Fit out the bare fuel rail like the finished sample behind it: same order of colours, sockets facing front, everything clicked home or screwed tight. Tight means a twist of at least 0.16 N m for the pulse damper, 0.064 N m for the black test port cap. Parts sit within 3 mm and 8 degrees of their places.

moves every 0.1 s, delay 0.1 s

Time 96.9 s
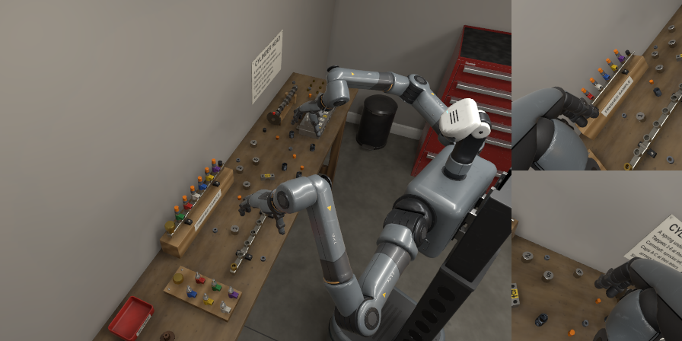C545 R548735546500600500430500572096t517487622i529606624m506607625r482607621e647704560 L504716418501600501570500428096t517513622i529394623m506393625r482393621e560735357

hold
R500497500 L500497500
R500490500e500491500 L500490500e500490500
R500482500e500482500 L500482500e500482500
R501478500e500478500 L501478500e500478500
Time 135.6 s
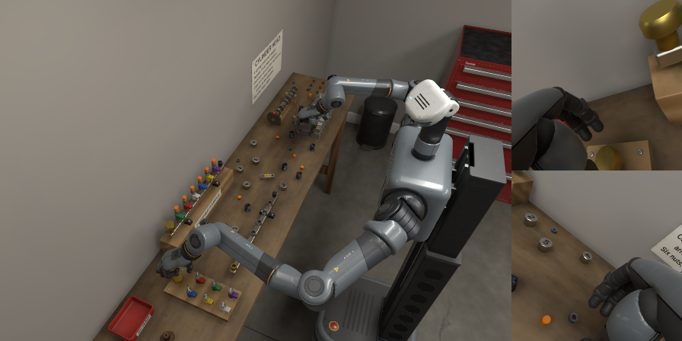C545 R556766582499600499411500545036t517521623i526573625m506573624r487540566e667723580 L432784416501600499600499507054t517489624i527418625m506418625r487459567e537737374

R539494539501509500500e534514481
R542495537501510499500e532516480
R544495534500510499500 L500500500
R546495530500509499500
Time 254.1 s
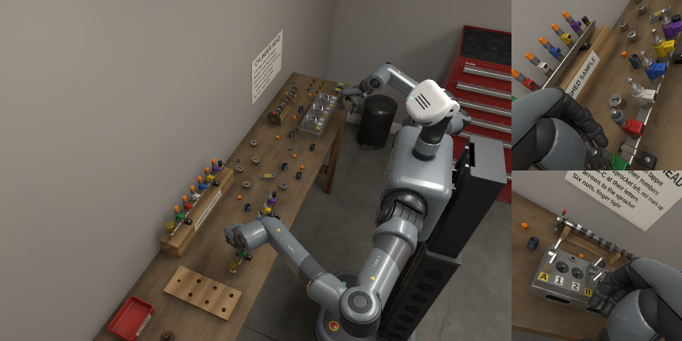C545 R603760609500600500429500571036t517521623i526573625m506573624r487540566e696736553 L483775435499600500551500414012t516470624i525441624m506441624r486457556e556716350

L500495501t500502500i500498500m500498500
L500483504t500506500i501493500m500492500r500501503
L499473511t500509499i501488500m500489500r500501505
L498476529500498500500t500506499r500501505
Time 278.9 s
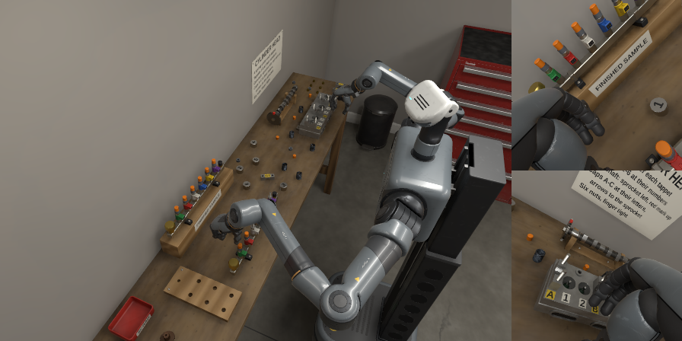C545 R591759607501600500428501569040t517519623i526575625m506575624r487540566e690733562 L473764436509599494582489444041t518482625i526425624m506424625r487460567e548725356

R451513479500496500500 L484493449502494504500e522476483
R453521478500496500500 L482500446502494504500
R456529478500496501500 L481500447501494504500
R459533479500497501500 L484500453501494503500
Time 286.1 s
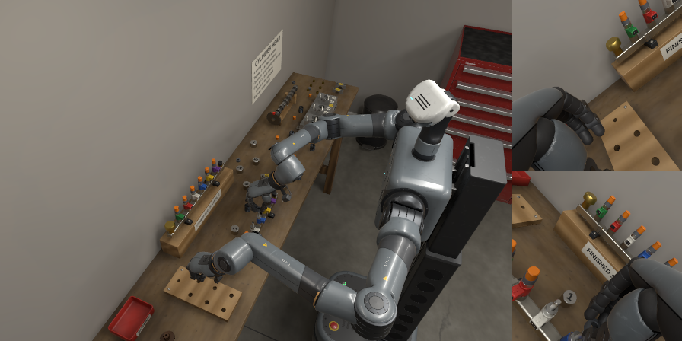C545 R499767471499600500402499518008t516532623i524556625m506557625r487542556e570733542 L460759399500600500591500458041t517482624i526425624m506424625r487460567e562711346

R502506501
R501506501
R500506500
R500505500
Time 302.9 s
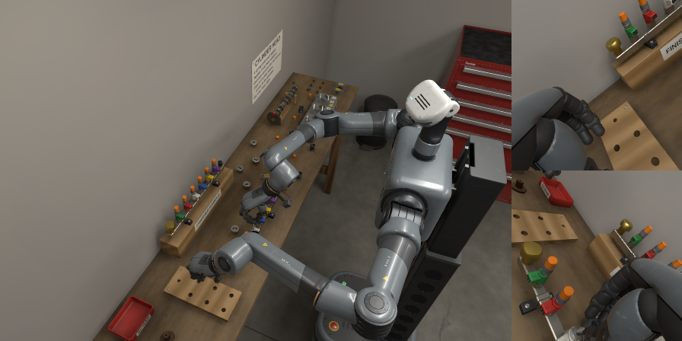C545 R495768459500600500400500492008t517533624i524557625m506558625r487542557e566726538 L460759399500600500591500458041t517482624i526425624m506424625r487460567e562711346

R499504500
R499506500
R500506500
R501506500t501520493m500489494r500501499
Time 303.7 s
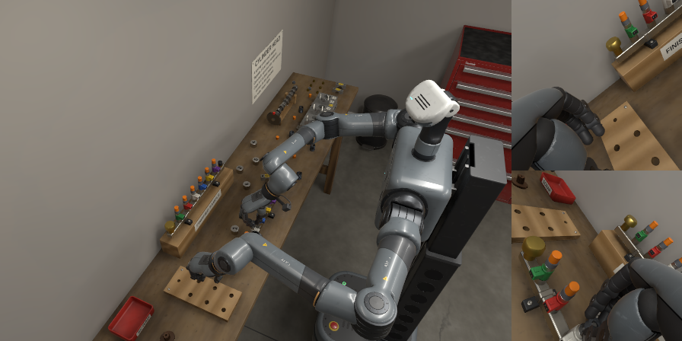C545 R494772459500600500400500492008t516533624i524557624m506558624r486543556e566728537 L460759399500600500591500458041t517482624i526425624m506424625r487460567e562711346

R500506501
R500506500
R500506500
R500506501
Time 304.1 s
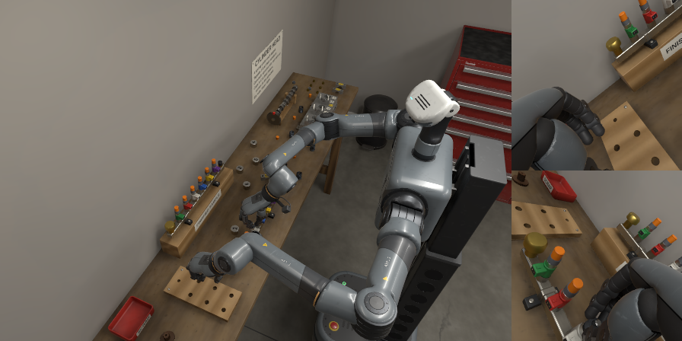C545 R494775459500600500400500492008t516533624i524557624m506558624r486543556e567729537 L460759399500600500591500458041t517482624i526425624m506424625r487460567e562711346

R501506501
R500500500
R500499500
hold
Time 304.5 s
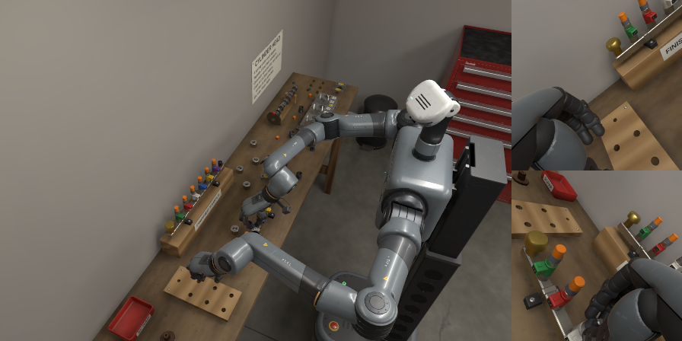C545 R494775459500600500400500492008t516533624i524557624m506558624r486543556e567729537 L460759399500600500591500458041t517482624i526425624m506424625r487460567e562711346

hold
hold
hold
R500500501t502517495i499492497m500491496
R500499501t501507498i500497499m500496498
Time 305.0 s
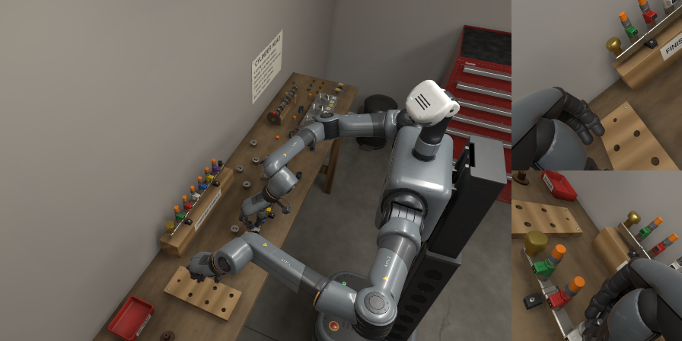C545 R494775459500600500400500492008t516533624i524557624m506558624r486543556e567729537 L460759399500600500591500458041t517482624i526425624m506424625r487460567e562711346

Rt500499500i500501500m500501500
Ri500501500
R500497500t500499500i500501500m500502500
R501494501t500498500i500502500m500502500
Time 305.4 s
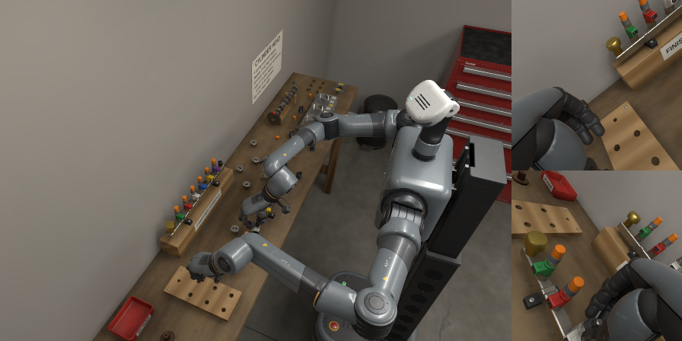C545 R494775459500600500400500492012t516531624i525559625m506560625r486543556e567729537 L460759399500600500591500458041t517482624i526425624m506424625r487460567e562711346

R503485508501502500500t500496500i500505500m500504500r500500501
R505477517501505500500t500491500i501512500m500510500r500499505
R509478532500508500500i501513499
R512485545499511500500i501507500m500506500r500499505e514498533
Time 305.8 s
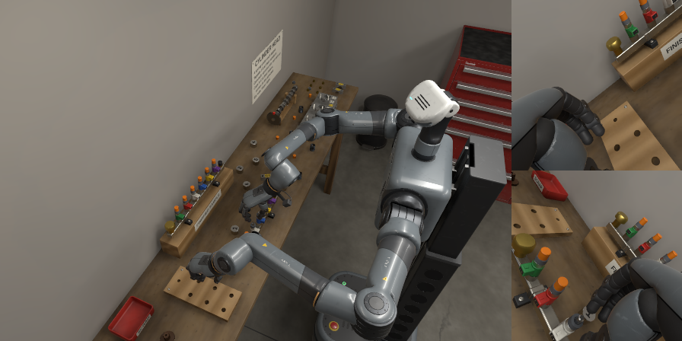C545 R496768464500600501400500497026t516525624i525568625m506568625r487542559e567726540 L460759399500600500591500458041t517482624i526425624m506424625r487460567e562711346

R514492551500513500500t501499500i500501500r500499505
R514495553500514500500r500499505
R514497553500514500500
R514500552500513499500r500499502e525501532
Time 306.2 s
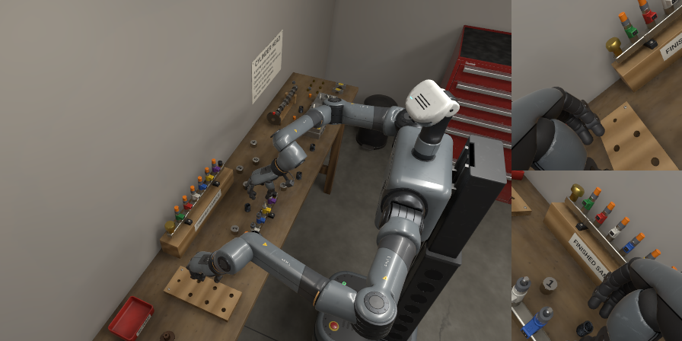C545 R503764489499600500402499519033t517522624i526572625m506571625r487541566e577724559 L460759399500600500591500458041t517482624i526425624m506424625r487460567e562711346

R514502552500513499500e527502530
R514504552500513499500e528500528
R514505552500513500500e529499526
R514506552500513500500
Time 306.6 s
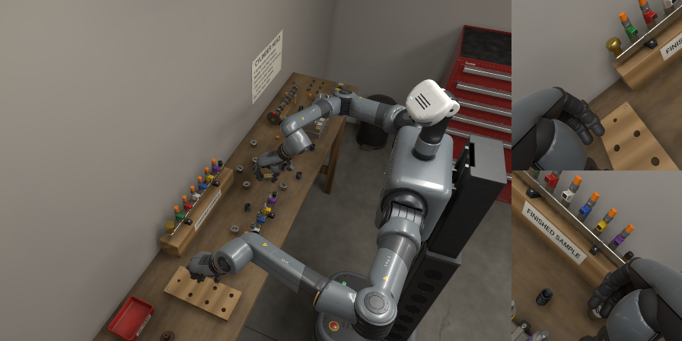C545 R510765512499600500407499538033t517522624i526572625m506571625r487540567e590724571 L460759399500600500591500458041t517482624i526425624m506424625r487460567e562711346

R513506552500514499500
R513505552500514499500
R514506552501513500500
R514506552501513500500
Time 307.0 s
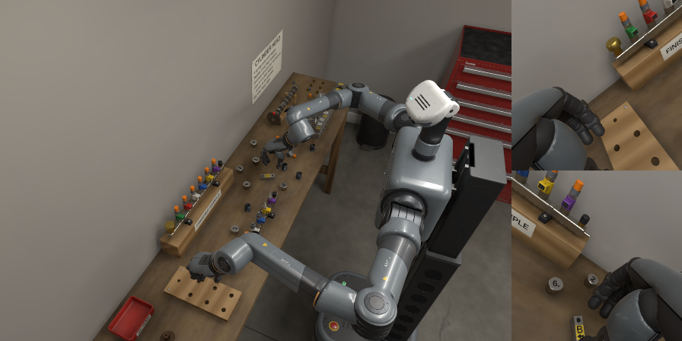C545 R517768534499600500417499555033t517522624i526572625m506571625r487540567e604722580 L460759399500600500591500458041t517482624i526425624m506424625r487460567e562711346

R514506552500513500500
R513506551500513500500e532496512
R513506552500513500500
R513506552500513500500
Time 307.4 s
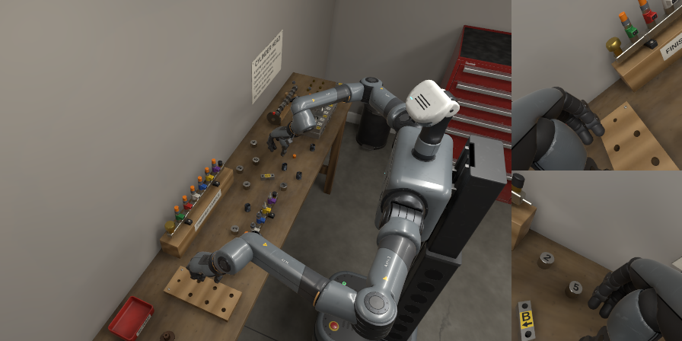C545 R522770554499600500428499569033t517522624i526572625m506571625r487540567e615720584 L460759399500600500591500458041t517482624i526425624m506424625r487460567e562711346

R514506552500514500500
R514506552500514500500
R514506552500513499500
R514505552500513500500
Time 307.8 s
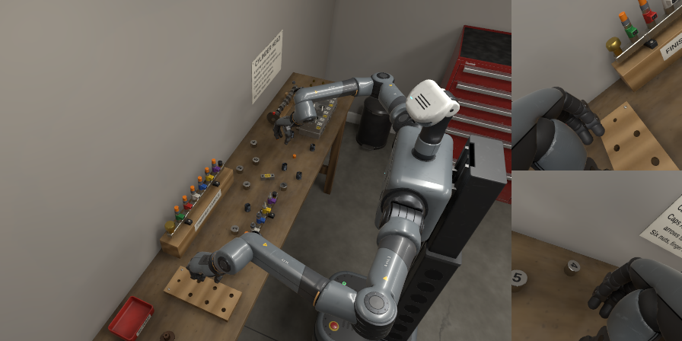C545 R530773579500600500445500583033t517522624i526572625m506571625r487540567e628715587 L460759399500600500591500458041t517482624i526425624m506424625r487460567e562711346

R514505552500513500500
R514506553501513500500
R513506552501513500500
R514506552500514500500
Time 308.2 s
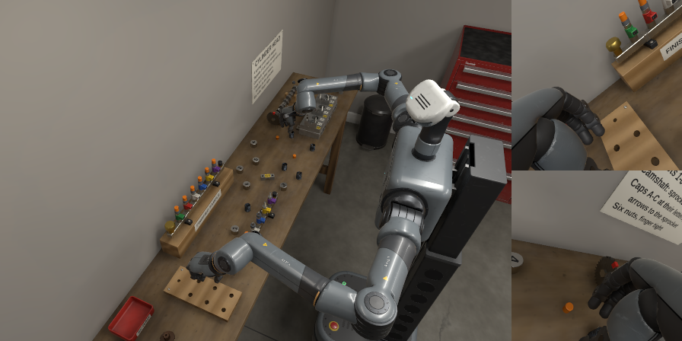C545 R536775599499600500460499592033t517522624i526572625m506571625r487540567e633713587 L460759399500600500591500458041t517482624i526425624m506424625r487460567e562711346

R514506552500514500500
R513506551500513500500
R514506552501513500500
R514506551501513500500
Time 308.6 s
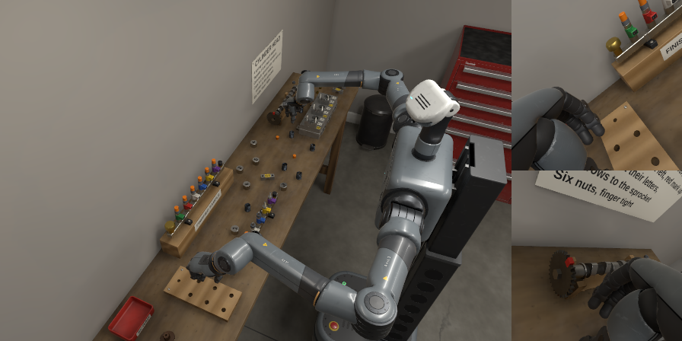C545 R543778624500600500482500598033t517522624i526572625m506571625r487540567e635713587 L460759399500600500591500458041t517482624i526425624m506424625r487460567e562711346

R513511550501513500500
R511516546501512500500
R508523533501509500500
R504526517500505501500
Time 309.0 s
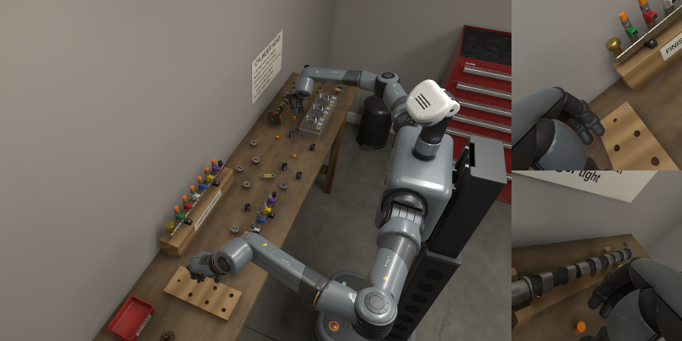C545 R548785643500600500499500600033t517522624i526572625m506571625r487540567e631718587 L460759399500600500591500458041t517482624i526425624m506424625r487460567e562711346

R502518506
R501506501501501500500
hold
hold
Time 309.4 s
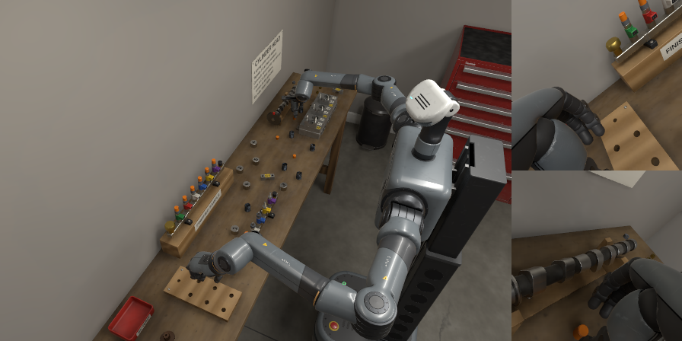C545 R549790645500600500501500600033t517522624i526572625m506571625r487540567e630720587 L460759399500600500591500458041t517482624i526425624m506424625r487460567e562711346

hold
hold
R500501500
R499502499
R499504498499500499500
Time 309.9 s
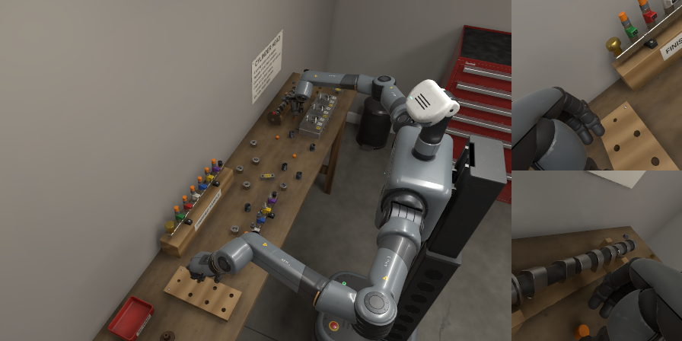C545 R549790645499600501501499600033t517522624i526572625m506571625r487540567e629720587 L460759399500600500591500458041t517482624i526425624m506424625r487460567e562711346

R499505499
R499506500
R499506500
R500506500
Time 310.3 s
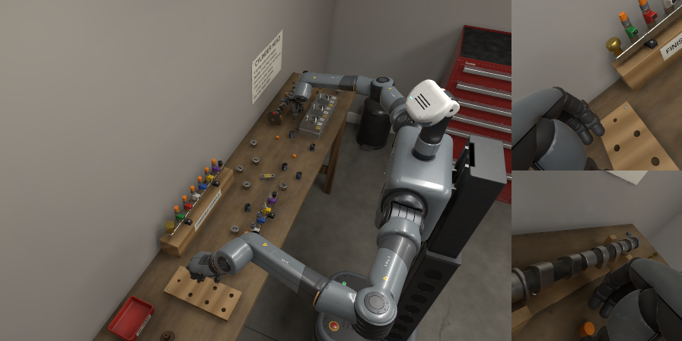C545 R548793644500600500501500600033t517522624i526572625m506571625r487540567e628721586 L460759399500600500591500458041t517482624i526425624m506424625r487460567e562711346

R500506500
R500506500
R500506500
R500505500
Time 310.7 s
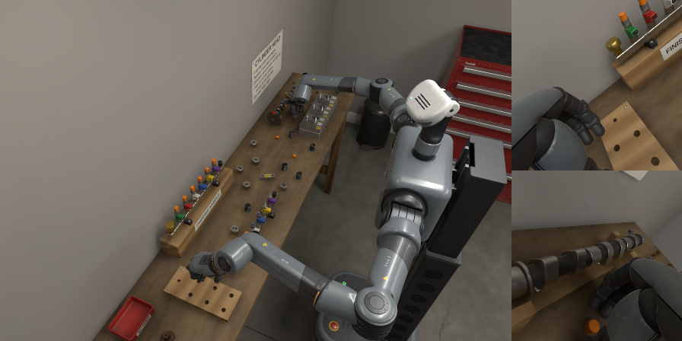C545 R548795644500600500501500600033t517522624i526572625m506571625r487540567e627723586 L460759399500600500591500458041t517482624i526425624m506424625r487460567e562711346

R500505500
R500505500
R500500500
Rt500499499
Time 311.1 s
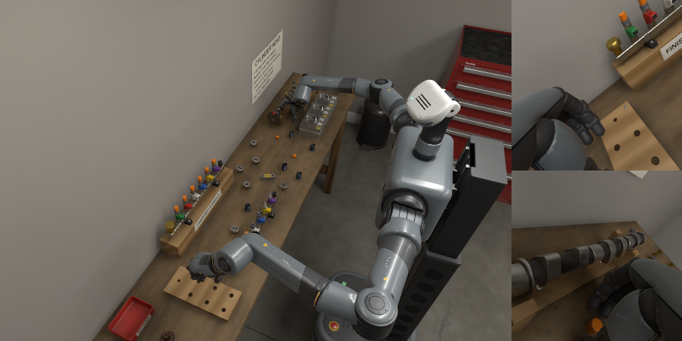C545 R548796644500600500501500600032t517523624i526572625m506571625r487540567e627723586 L461759398500600500591500458041t517482624i526425624m506424625r487460567e562711346

R500500501
hold
hold
hold
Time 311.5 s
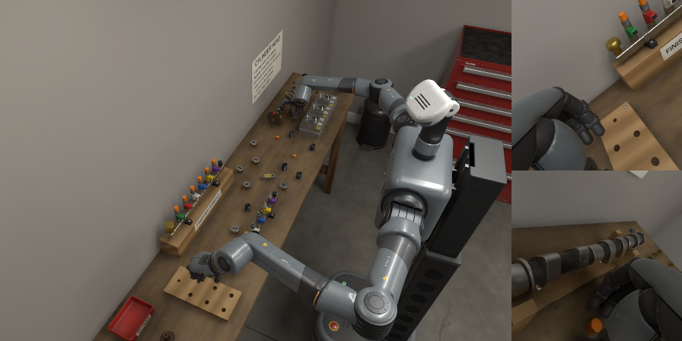C545 R548796644500600500501500600033t517521623i526571625m506571625r487540567e627723586 L460759399500600500591500458041t517482624i526425624m506424625r487460567e562711346

Rt500504501i500495500m500495500
R500501500
Rt500504500i500495500m500495500
Rt500505500i500495500m500495500
Rt500505500i500495500m500495500
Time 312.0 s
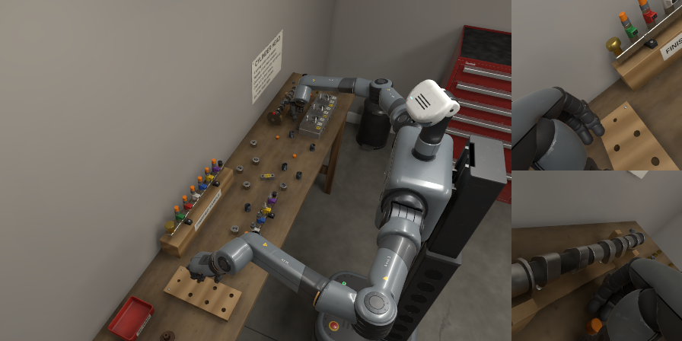C545 R548796644500600500501500600025t517524624i525567625m506566625r487540567e627723586 L460759399500600500591500458041t517482624i526425624m506424625r487460567e562711346

Rt500505500i500495500m500495500
Rt500506500i500495500m500495500
Rt500506500i500495500m500495500
Rt500506500i499495500m500495500
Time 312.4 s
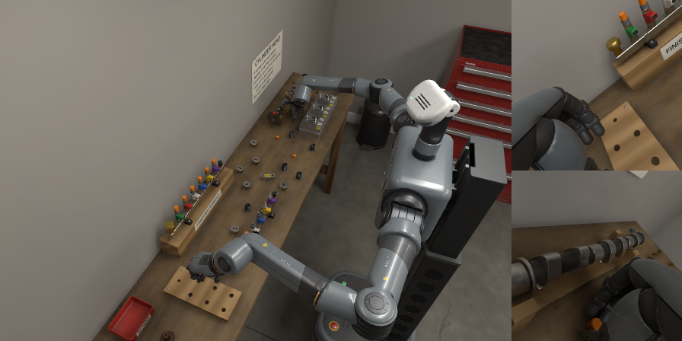C545 R548796644500600500501500600013t517530624i525560625m506559625r487540567e627723586 L460759399500600500591500458041t517482624i526425624m506424625r487460567e562711346

Rt500507500i499494500m500495500
Rt500502499i499494499m500500499
R500502501501500500500t501507498i500498499m500498499
Rt501513496i500497498m500495497r500500498
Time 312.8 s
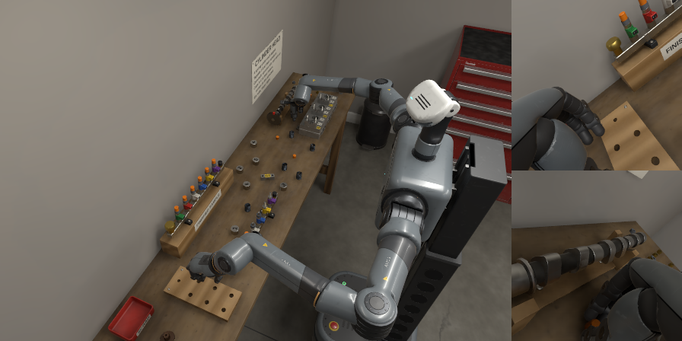C545 R548796644500600500501500600008t516532625i524555625m506557625r487540567e627723586 L460759399500600500591500458041t517482624i526425624m506424625r487460567e562711346

Rt502518495i500495498m500492497r500500497
Rt502517494i499493497r500500497
Rr500500497
R500498500t501515495m500491496r500500497
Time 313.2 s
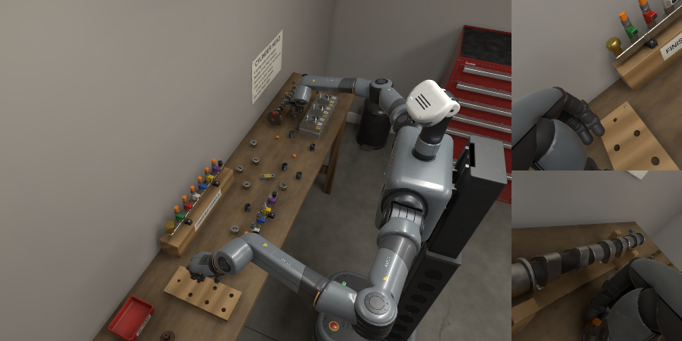C545 R548796644500600500501500600005t517534624i524556625m506557625r487540564e627723586 L460759399500600500591500458041t517482624i526425624m506424625r487460567e562711346

R500483499r500500497
R499467495500499500500
R496461482500494500500r500500497
R493466467500490500500
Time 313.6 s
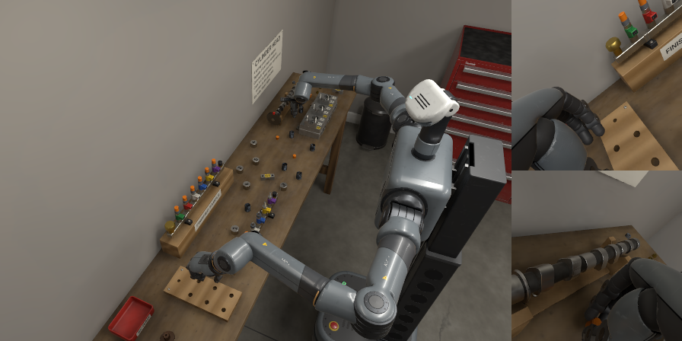C545 R548789644500600500501500600005t517535624i524555624m506557625r487540561e629720587 L460759399500600500591500458041t517482624i526425624m506424625r487460567e562711346

R490477456499489500500
R487488450499488500500r500501499
R486494448499488500500
R487495448500488500500
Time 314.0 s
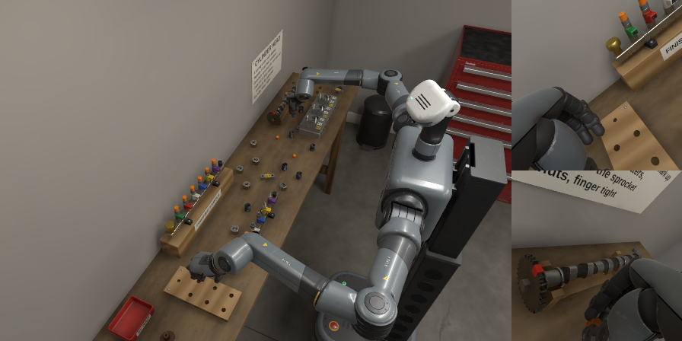C545 R543778626500600500485499599005t517535624i524555624m506557625r487540558e634713587 L460759399500600500591500458041t517482624i526425624m506424625r487460567e562711346

R487494448500488500500r500501499
R487494447499488500500
R487494447499488500500
R487494448500488500500
